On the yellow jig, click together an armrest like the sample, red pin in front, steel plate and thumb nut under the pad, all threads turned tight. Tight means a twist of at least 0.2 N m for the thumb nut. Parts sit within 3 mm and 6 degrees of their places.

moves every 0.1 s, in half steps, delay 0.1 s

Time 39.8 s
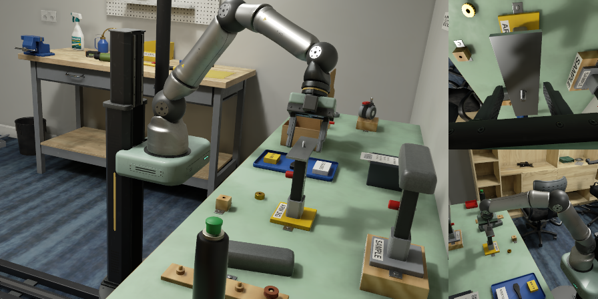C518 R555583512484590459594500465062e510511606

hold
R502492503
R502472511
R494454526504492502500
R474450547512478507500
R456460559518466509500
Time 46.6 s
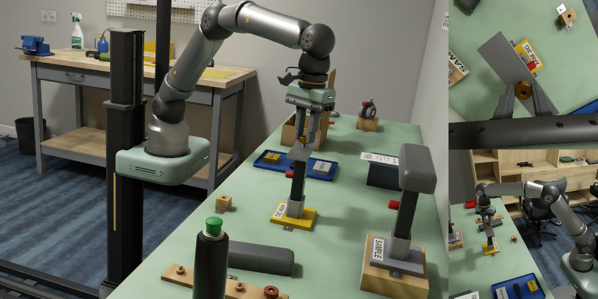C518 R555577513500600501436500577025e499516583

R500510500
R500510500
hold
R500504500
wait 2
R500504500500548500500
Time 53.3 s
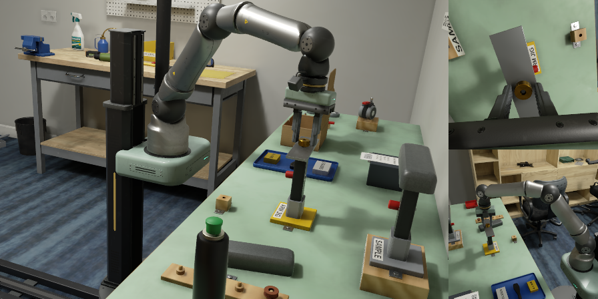C518 R556579513500600500409500542034e498516582

R500500500500386500500
R500500500500404500465
R500500500500450500500
R500500500500486500500
hold
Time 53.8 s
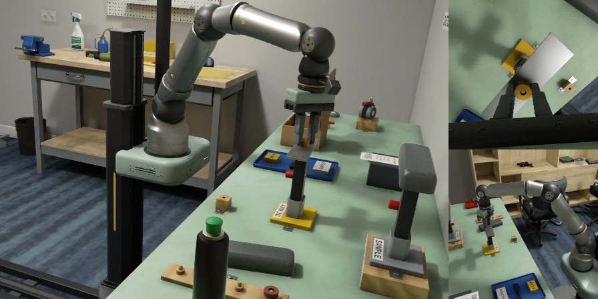C518 R556579513500600500410500457025e494516579

R500500500500518500500
R500500500500562500500
R500500500500600500500
R500500500500612500500
R500500500500612500500
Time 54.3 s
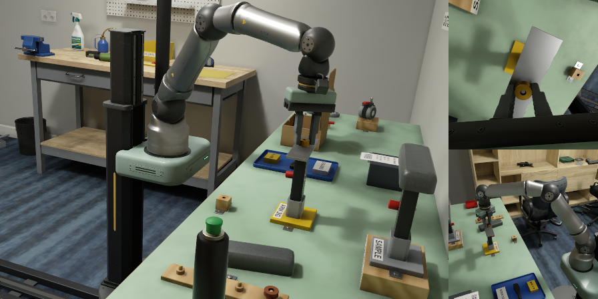C518 R555579513500600500400500498025e496516580

R500500500500612500500
R500500500500614500500
R500500500500614500500
R500500500500612500500
R500500500500612500500
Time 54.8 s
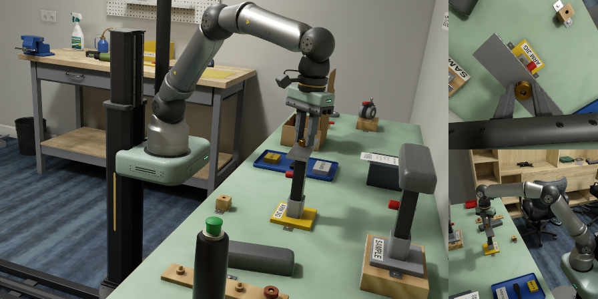C518 R555579513500600500451500587025e500516584

R502500499500612500500
R502500499500614500500
R502500499499614498500
R502500499499612498500
R502500499500612500500
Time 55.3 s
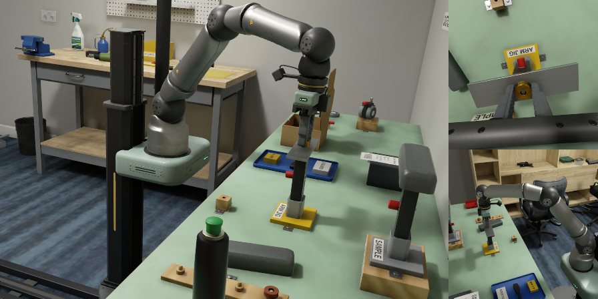C518 R555579513500600500555500584025e504516587

R502500499500614500500
R500500500499612498500
R500500500500612500500
R502500499500614500500
R500500500500612500500
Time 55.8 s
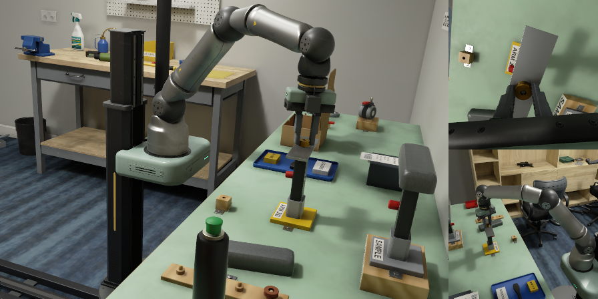C518 R555579513500600500600500491025e508517590

R500500500500612500500
R500500500500614500500
R500500500500614500500
R500500500500612500500e525512512
R500500500500612500500
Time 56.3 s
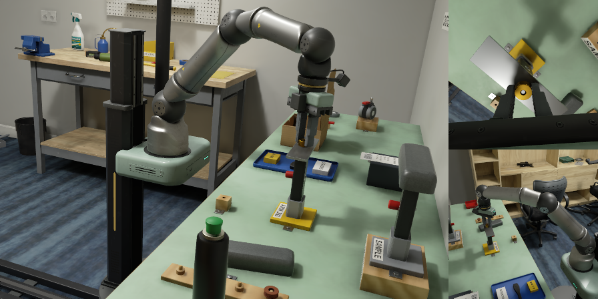C518 R556579513500600500538500408025e513519593

R500500500500612500500
R500500500500612500500
R500500500500614500500
R500500500500596500500
R500500500500550500500
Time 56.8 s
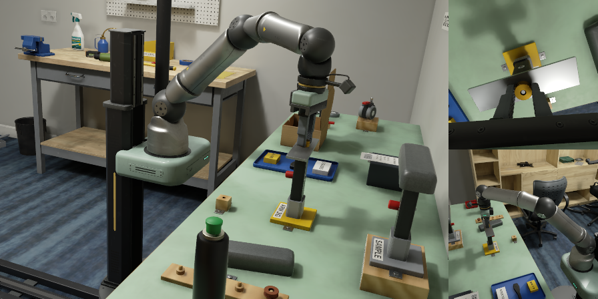C518 R556579513500600500436500423025e519522596

hold
hold
R500500500500500500510
hold
hold
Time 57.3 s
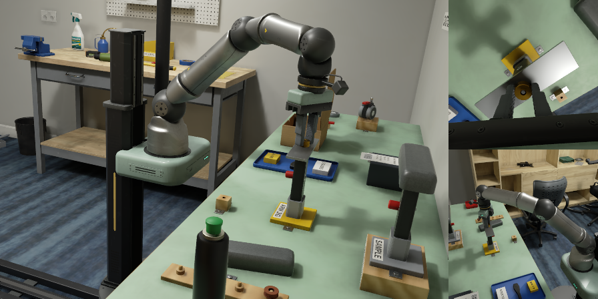C518 R556579513500600500421500439035e521523596

hold
R500500500500496500500
R500500500500462500500
R500500500500416500500
R500500500500392500500
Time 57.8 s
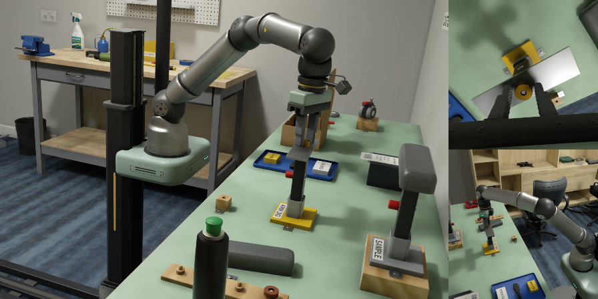C518 R556579513500600500436500423035e520523596

R500500500500388500500
R500500500500388500500
R499498498500388500500
R500500500500386500500
R500500500500388500500
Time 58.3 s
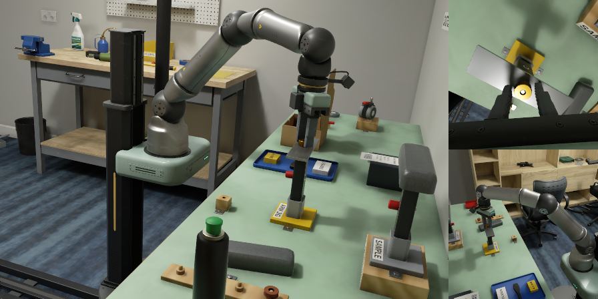C518 R556579512500600500538500407035e514519593

R500500500500388500500
R500500500500388500500
R500500500500388500500
R500500500500388500500
R500500500500388500500
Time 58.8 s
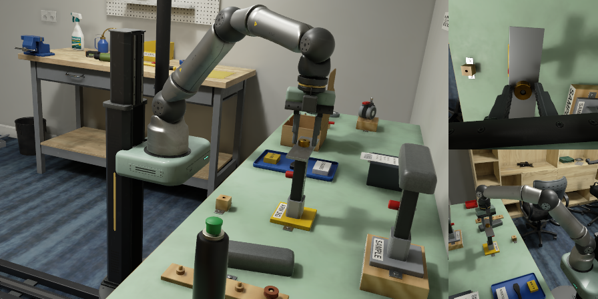C518 R555579513500600500599500490035e509517590

R500500500500386500500e490498492
R500500500500386500500
R500500500500388500500
R500498500500388500500
R500500500500388500500
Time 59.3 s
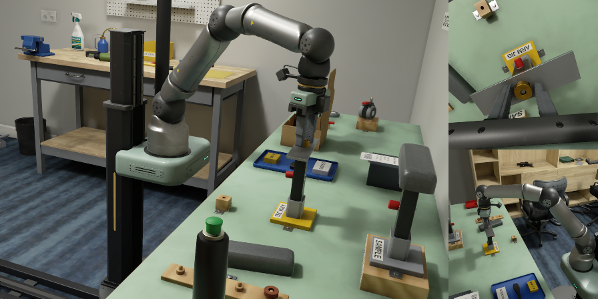C518 R555579513500600500556500583035e505516587

R500500500500388500500
R500500500500388500500
R500500500500386500500
R500500500500386500500
R500500500500388500500
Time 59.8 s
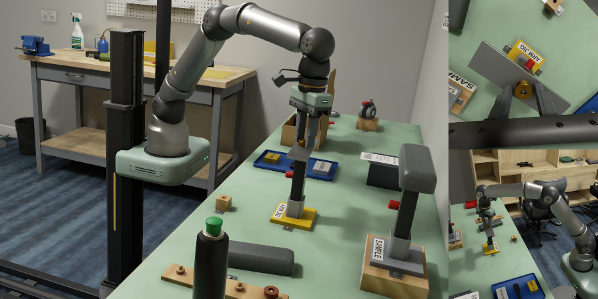C518 R556579513500600500452500588035e500516584

R500500500500388500500
R500502500499386498500
R500500500499388498500
R500500500500388500500
R500500500500390500465
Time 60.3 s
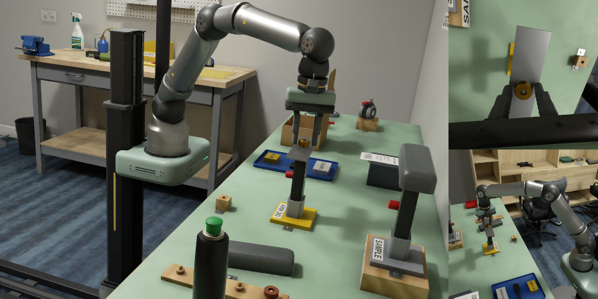C518 R556579513500600500400500499035e496516581

R500500500500426500500
R500500500500472500500
hold
R500500500500504500500
R500500500500540500500
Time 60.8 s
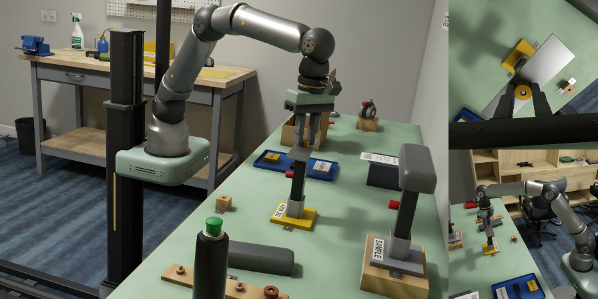C518 R556579512500600500410500457025e494516578

R500500500500584500500
R500500500500606500500
R501500502500612500500
R501500502500614500500
R501500502500614500500
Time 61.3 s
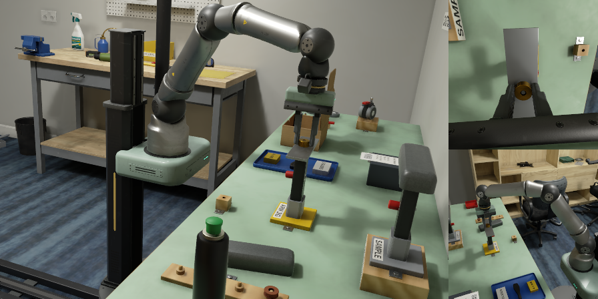C518 R555579512500600500408500540025e496516581

R501500502500612500500
R501500502500612500500
R503500501500612500500
R502500499500612500500
R502500499500614500500
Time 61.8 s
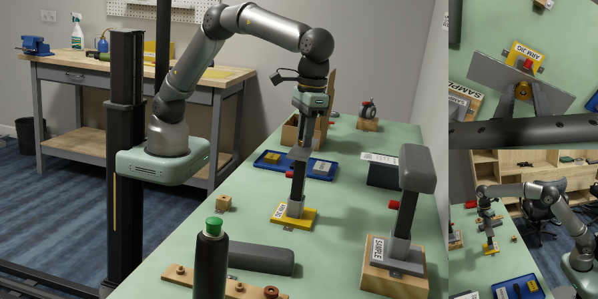C518 R555579513500600500492500600025e501516585

R502500499500614500500
R502500499502612499500
R502500499500612500500
R502500499500614500500
R502500499500614500500
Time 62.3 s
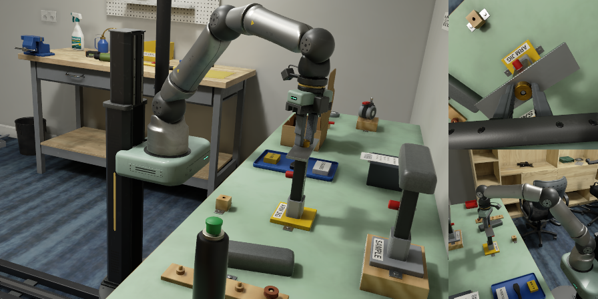C518 R555579513500600500584500554025e505516588

R502500499500612500500
R501500497500612500500e522506514
R501500497500612500500
R501500497500612500500
R499500498500614500500
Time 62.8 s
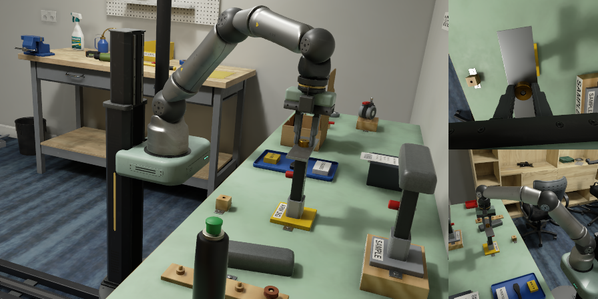C518 R556579513500600500587500450025e510518591

R499500498500614500500
R499500498500612500500
R499500498500612500500
R499500498500612500500
R500500500500614500500
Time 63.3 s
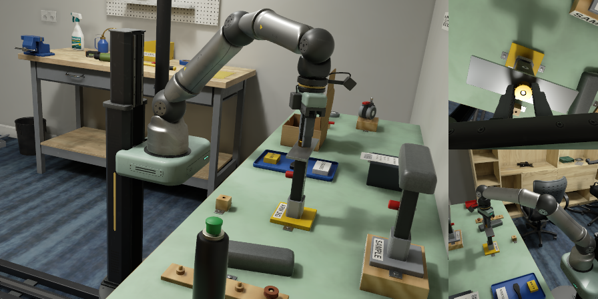C518 R556580513501600500497500400025e515520594

R500500500501614502500
R500500500501610502500
R500500500500572500500
R500500500500528500500
hold
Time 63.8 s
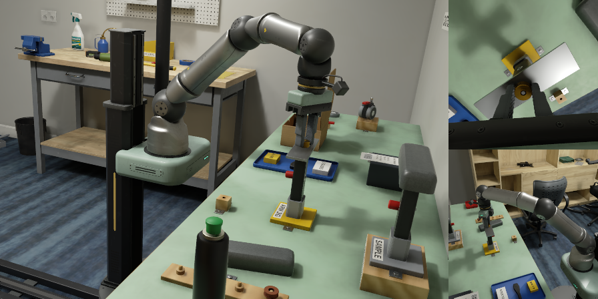C518 R556580513500600500421500438025e520522596

hold
R500500500500498500510
hold
hold
hold
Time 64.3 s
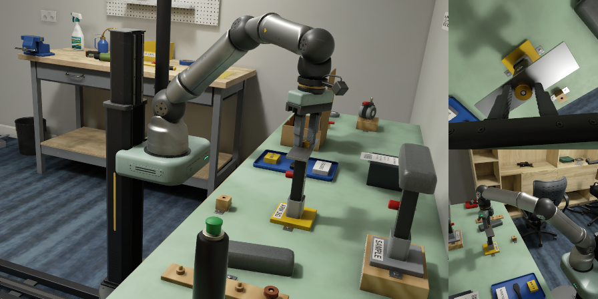C518 R556580512500600500421500438035e520523596

R500500500500498500500
R500500500500462500500
R498500501500416500500e489494495
R498498501500392500500
R500500500500388500500
R501500497500388500500
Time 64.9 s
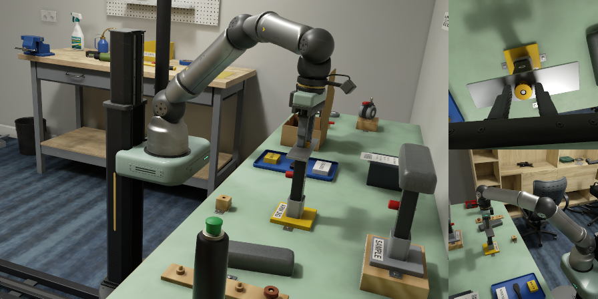C518 R556579513500600500464500407035e518521595

R500500500500388500500
R501500502500388500500
R500500500500388500500
R499500498500386500500
R500500500500386500500
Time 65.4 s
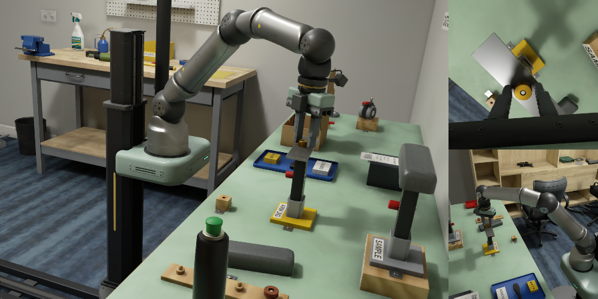C518 R556580513500600500565500424035e512519592

R501500502500388500500
R500500500500388500500
R499500498500388500500
R500500500500388500500
R501500502500388500500
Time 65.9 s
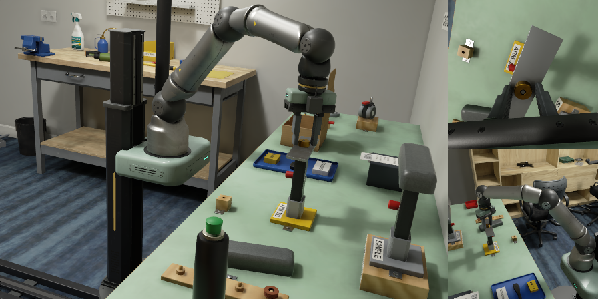C518 R555580512500600500598500522035e507517589

R500500500500388500500
R499500498500388500500
R500498500500388500500
R501500502500386500500
R500500500500386500500
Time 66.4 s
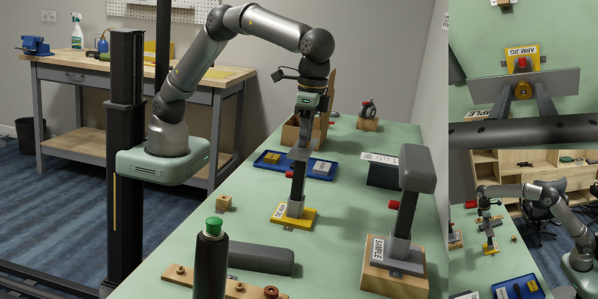C518 R556579513500600500526500596035e502516586

R499500498500388500500
R500500500500388500500
R500500500500388500500
R500500500500388500500
R500502500500388500500
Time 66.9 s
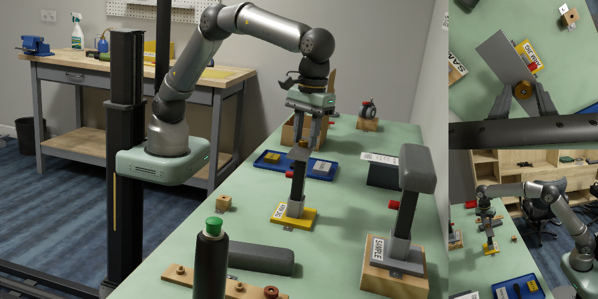C518 R556579513500600500427500568035e498516582

R500502500500386500500
R500500500500388500500
R500498500500390500464e489500495
R500500500499426498500
R500500500499472498500
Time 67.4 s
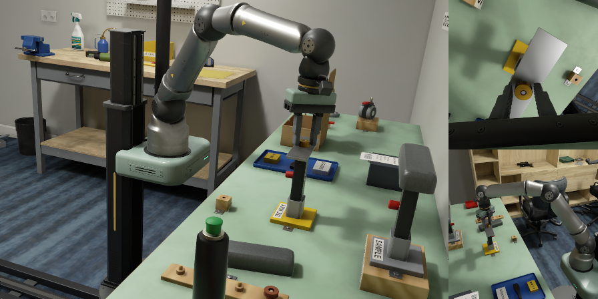C518 R556579513500600500405500468026e494516579

hold
R500500500500504500500
R500500500500540500500
R500500500500584500500
R500500500502608499500
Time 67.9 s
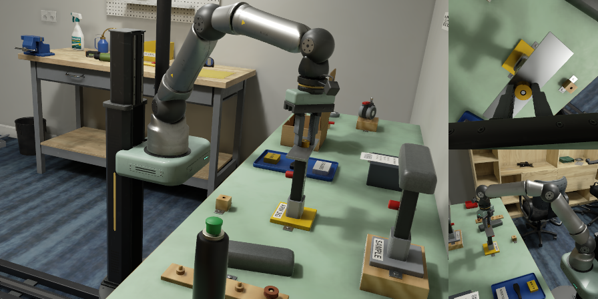C518 R556579513500600500405500468025e494516579

R500500500502612499500
R500500500500612500500
R500500500500614500500
R500500500500614500500
R501500502500612500500
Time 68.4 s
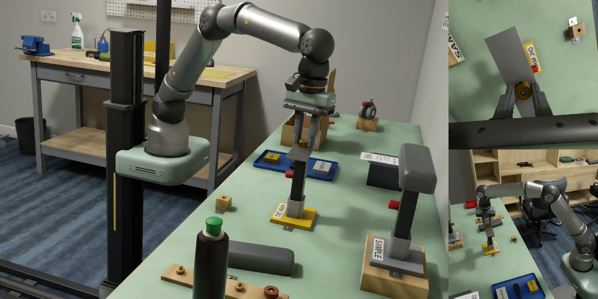C518 R555580513500600500426500567025e498516583

R500500500500612500500
R502500499500612500500
R502500499500612500500
R502500499500612500500
R502500499500614500500
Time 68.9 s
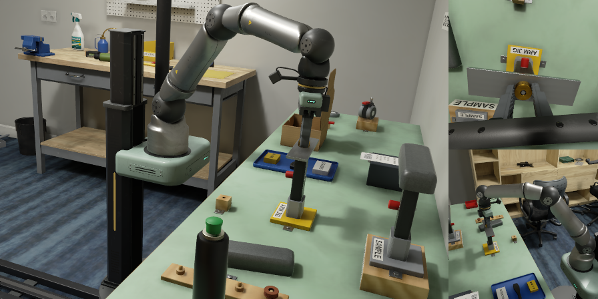C518 R555580513500600500524500597025e503516586

R502500499500614500500
R502500499500612500500
R502500499500612500500
R502500499500612500500
R502500499499614498500
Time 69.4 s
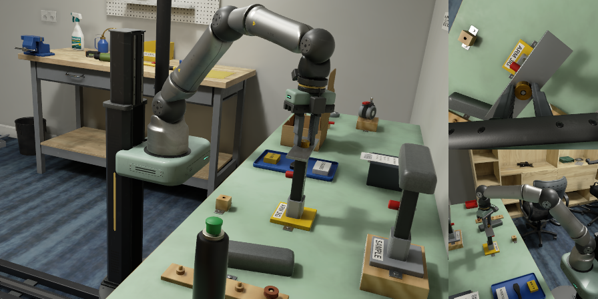C518 R555580513500600500597500524025e507517589

R502500499499614498500
R501500497500612500500
R499500498500612500500
R499500498499614498500
R500500500500614500500e525510515
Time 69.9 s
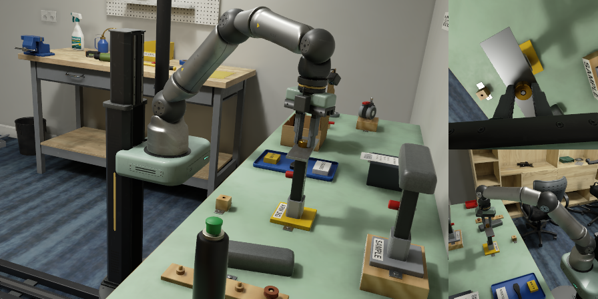C518 R556580513500600500567500425025e512518592

R500500500500612500500
R500500500500612500500
R499500498500614500500
R500500500500614500500
R500500500500610500500
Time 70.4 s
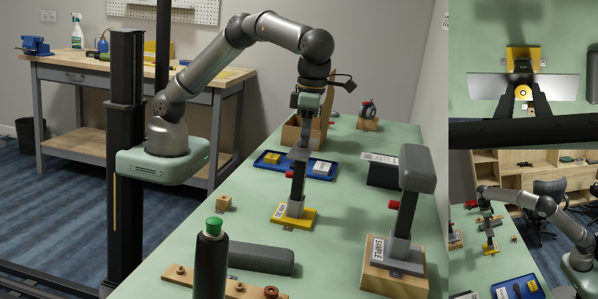C518 R556580513500600500464500407025e518521595

R500500500500572500500
R500500500500528500500
hold
hold
R500500500500500500510
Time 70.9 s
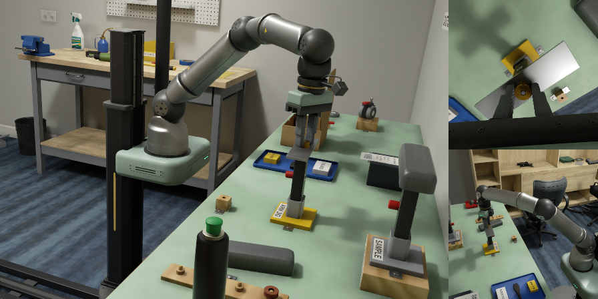C518 R556580513500600500421500439025e521523596

R500500500500500500509
R500500500500496500500
R500500500500460500500
R500500500500414500500
R500500500500390500500
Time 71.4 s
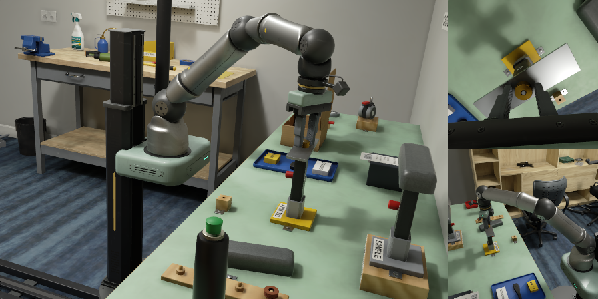C518 R556580513500600500429500429034e520522596

R500500500500386500500
R500500500500384500500
R500498500500384500500
R500500500500386500500
R500500500500386500500
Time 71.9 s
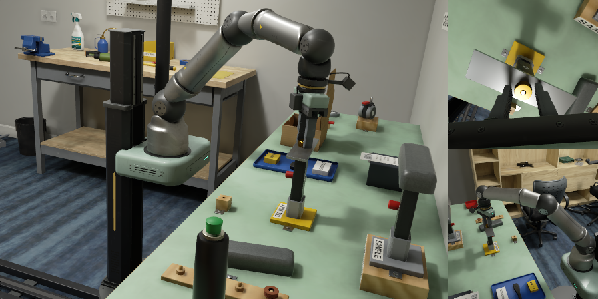C518 R556580513500600500530500404034e514519593

R500500500500386500500
R500500500500384500500
R500500500500386500500
R500500500500386500500
R500500500500386500500e487498492
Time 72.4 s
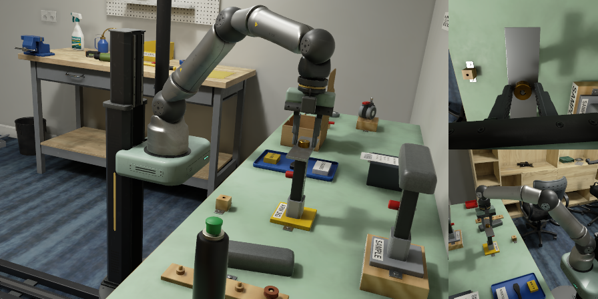C518 R556580513500600500599500483034e509517590

R500500500500384500500
R500500500500384500500
R499500498500386500500
R500500500500386500500
R500500500500388500465
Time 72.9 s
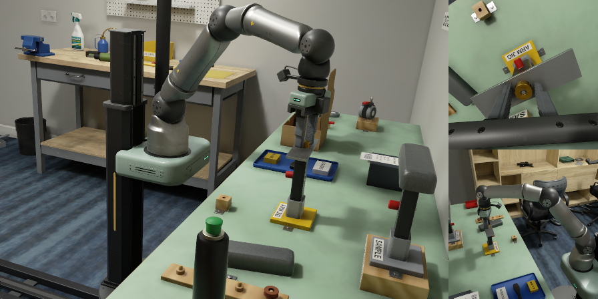C518 R556580512500600500559500581034e504516587

R500500500500424500500
R500500500500472500500
hold
R500500500500504500500
R500500500500538500500
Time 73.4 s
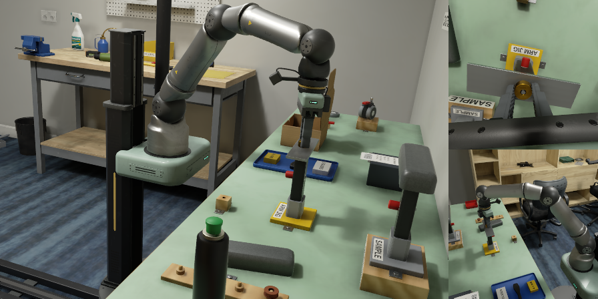C518 R556580513500600500507500600025e502516585

R500500500500580500500
R500500500500602500500
R500500500500608500500
R500500500500608500500
R500500500500604500500
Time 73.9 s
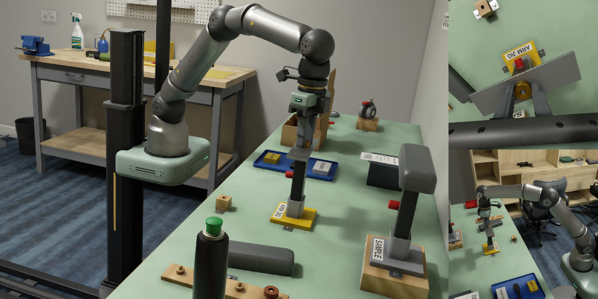C518 R556580513500600500571500570025e505516587

R500500500500570500500
R500500500500526500500
hold
R500500500500500500500
R500500500500502500500
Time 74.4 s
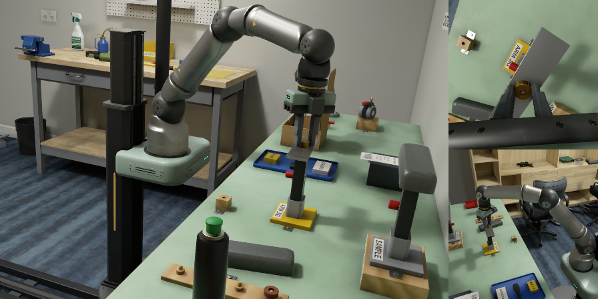C518 R556580512500600500597500525025e507517589

R500500500500520500500
R500500500500544500500
R500500500500556500500
R501500502500558500500
R501500502500556500500
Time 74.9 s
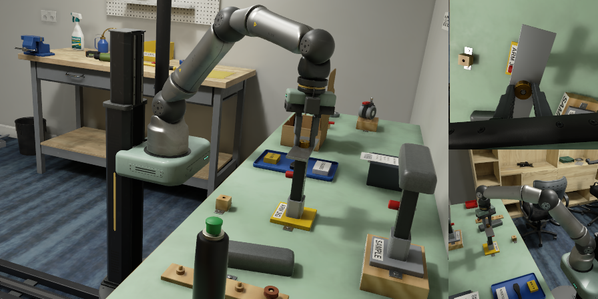C518 R555580512500600500600500492025e508517590

R501500502500556500500
R501500502500558500500
R500498500502558499500
R501498502500558500500
R501498502500558500500
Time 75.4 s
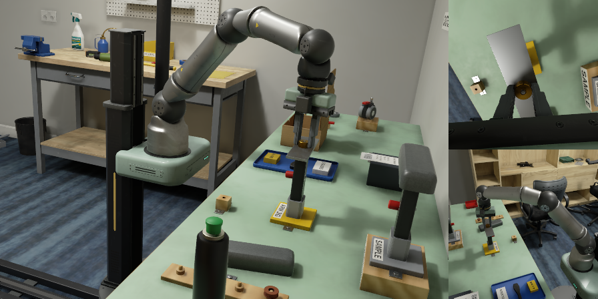C518 R555580512500600500580500441025e510518591

R501498502500558500500
R501498502500556500500e516506509
R503498501500556500500
R503498501500556500500
R502498499499546498500
